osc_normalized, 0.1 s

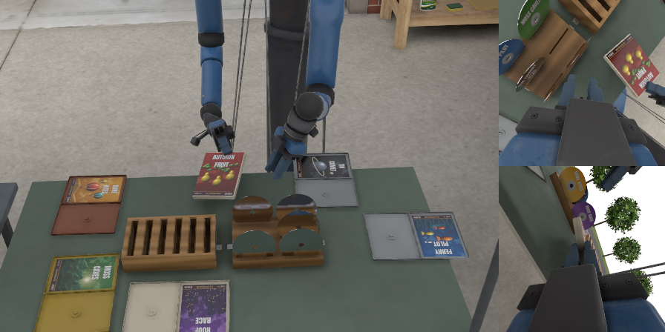R 393 23 79, 71 70 -6, 18 -11 98, 13. L 526 252 188, 30 -32 -90, -54 -83 11, 27. Base. Camera 1758 843 1303, -68 -37 -63, -46 89 -2

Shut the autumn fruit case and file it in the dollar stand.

[0.081, 0.019, 0.083, 0.035, 0.073, -0.080, 1.00, 0.000, 0.000, 0.000, 0.000, 0.000, 0.000, 0.43, 0.000, 0.000, 0.000]
